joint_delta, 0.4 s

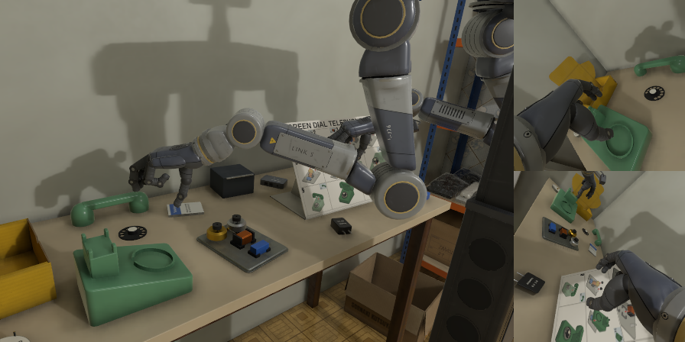R joints -51 -26 31 124 45 -54 -52, 330 -41 192, 30 20 -93, 36 88 30, 63, tips 14 7 125, 24 85 125, 6 86 126, -9 40 66, -21 39 59. L joints 30 -9 19 113 3 -47 0, 348 508 189, 24 26 -94, -62 -70 -35, 72, tips 15 -3 125, 24 -90 126, 6 -90 125, -10 -40 66, -22 -39 59. Torso joints 719. Base. Camera -301 748 489, 75 -57 -34, -59 -81 5

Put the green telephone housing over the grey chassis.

R500500500500500500500501t500500500i500501500m500500500r500500500l501501500 L519587492440334445673499t500499500i500500500m500500500r500500500l500500500
